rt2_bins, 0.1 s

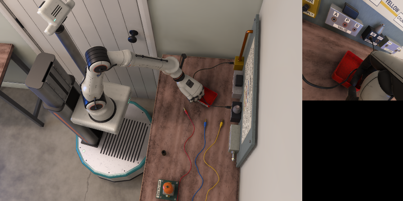R 559 225 15, 0 2 -100, 95 -31 0, 0, tips 24 53 155, 27 74 157, 9 62 105, -14 57 94, -30 55 84. Base. Camera 727 -517 1739, -21 34 -92, 95 29 -11

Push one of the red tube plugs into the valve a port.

0 128 128 128 128 128 128 255 128 129 128 128 127 128 128 128 127 128 128 127 128 128 128 128 128 128
